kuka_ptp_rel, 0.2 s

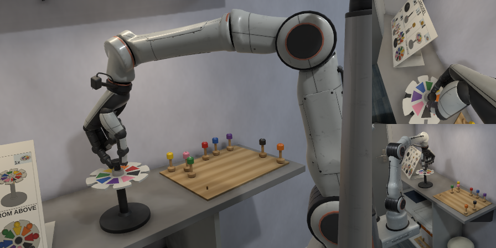R joints -32 4 90 -22 74 -18, 514 304 179, -21 -13 -97, 84 48 -24, 10, tips 21 44 176, 23 88 178, 10 64 90, -14 61 80, -31 59 73. Torso joints 375. Base. Camera -257 548 469, 82 -51 -26, -55 -83 -10

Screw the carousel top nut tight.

PTP_REL {A1 -0.61, A2 -0.12, A3 0.12, A4 -2.38, A5 0.58, A6 5.92}
GRIP(0.0)
